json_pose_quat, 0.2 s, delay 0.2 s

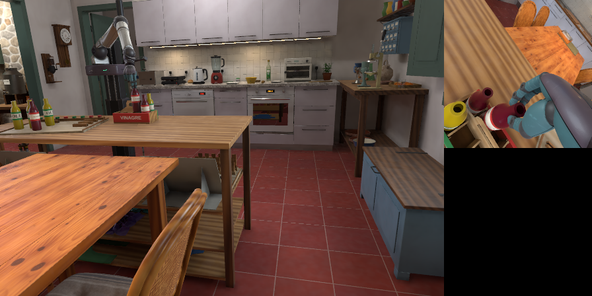R 494 507 1060, 0 1 -100, 90 43 1, 15, tips 15 29 124, 25 59 125, 6 61 125, -10 43 56, -22 41 51. Base. Camera 2317 1509 1190, -94 -22 -27, -22 97 -4
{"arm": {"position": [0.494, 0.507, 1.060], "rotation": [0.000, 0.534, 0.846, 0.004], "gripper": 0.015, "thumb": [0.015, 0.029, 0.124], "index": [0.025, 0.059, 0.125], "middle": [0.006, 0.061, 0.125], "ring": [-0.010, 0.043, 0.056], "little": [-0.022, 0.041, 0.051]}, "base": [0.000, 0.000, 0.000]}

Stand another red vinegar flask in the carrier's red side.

{"arm": {"position": [0.495, 0.507, 1.050], "gripper": 0.000, "thumb": [0.018, 0.052, 0.116], "index": [0.022, 0.047, 0.120], "middle": [0.005, 0.050, 0.120], "ring": [-0.011, 0.043, 0.055], "little": [-0.021, 0.041, 0.051]}}
